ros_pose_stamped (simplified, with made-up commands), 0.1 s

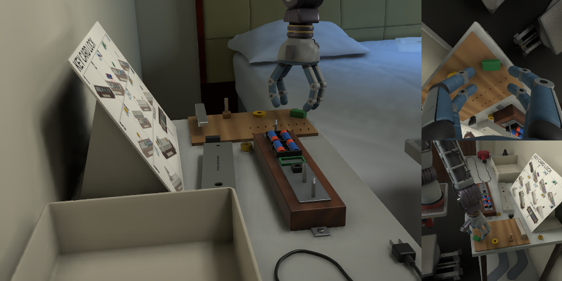R 576 -335 849, 9 11 -99, -76 65 0, 59, tips 18 -37 146, 18 37 147, -18 38 147, -18 -37 147. Camera 855 799 1205, -6 -93 -36, -99 9 -5
pose: {position: {x: 0.5761, y: -0.3353, z: 0.8492}, orientation: {x: -0.416, y: 0.906, z: 0.029, w: 0.065}}
gripper: {position: 0.0585}
thumb: {thumb_x: 0.0183, thumb_y: -0.0371, thumb_z: 0.1465}
index: {index_x: 0.0184, index_y: 0.0374, index_z: 0.1467}
middle: {middle_x: -0.0184, middle_y: 0.0376, middle_z: 0.1468}
ring: {ring_x: -0.0184, ring_y: -0.0374, ring_z: 0.1468}

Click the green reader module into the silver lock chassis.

pose: {position: {x: 0.5759, y: -0.3350, z: 0.8346}, orientation: {x: -0.417, y: 0.906, z: 0.029, w: 0.065}}
gripper: {position: 0.0417}
thumb: {thumb_x: 0.0183, thumb_y: -0.0280, thumb_z: 0.1465}
index: {index_x: 0.0184, index_y: 0.0272, index_z: 0.1467}
middle: {middle_x: -0.0184, middle_y: 0.0274, middle_z: 0.1468}
ring: {ring_x: -0.0184, ring_y: -0.0272, ring_z: 0.1468}
